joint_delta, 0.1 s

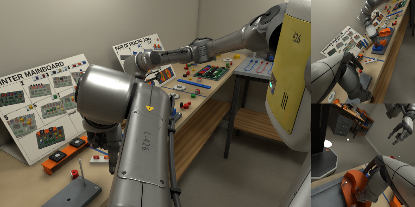R joints 40 55 -46 117 93 -69 -47, 512 -163 64, 1 1 -100, -23 97 1, 36, tips 13 13 134, 17 83 135, 7 49 68, -11 46 60. L joints 49 68 -54 140 61 -60 30, 501 146 183, 0 0 -100, -58 81 0, 47, tips 12 -7 134, 17 -94 135, 7 -47 80, -11 -44 71. Torso joints 731. Base. Camera 311 545 533, 18 -88 -45, -98 -20 0

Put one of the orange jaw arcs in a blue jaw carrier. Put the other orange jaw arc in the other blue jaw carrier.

R500500500500500500500487t500499500i500499500m500499501r500499500 L500500500500500500500501t500501500i500500500m500500500r500500500 B500500500
